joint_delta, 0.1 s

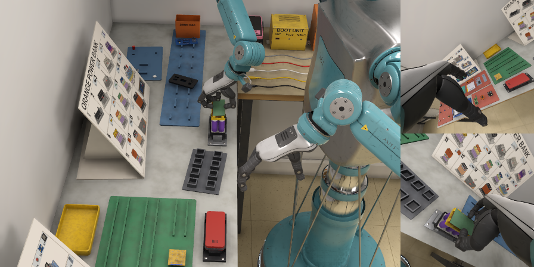R joints 95 29 -118 124 49 -86 122, 391 -134 911, -15 -2 -99, 93 -33 -14, 19, tips 17 23 106, 17 69 107, 7 44 66. L joints 11 83 27 124 82 -89 31, 394 410 1179, 0 0 -100, -100 0 0, 96, tips 15 12 123, 21 -106 124, 4 -106 125. Torso joints 350. Base. Camera 664 1145 1997, -12 -73 -67, -99 16 1

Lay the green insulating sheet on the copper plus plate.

R495489491506469479523497t499501499i500496499m500500500 L500499501499500499499500 B500500500
